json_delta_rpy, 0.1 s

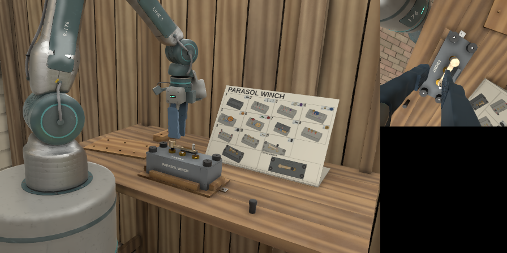R 393 -76 160, 1 1 -100, 91 42 1, 32. Base. Camera -322 -802 465, 70 66 -27, 70 -72 4

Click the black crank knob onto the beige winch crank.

{"arm": {"position": {"x": 0.4, "y": -22.4, "z": -2.5}, "rotation": {"roll": -0.1, "pitch": 0.0, "yaw": 6.7}, "grip": 0.37}}
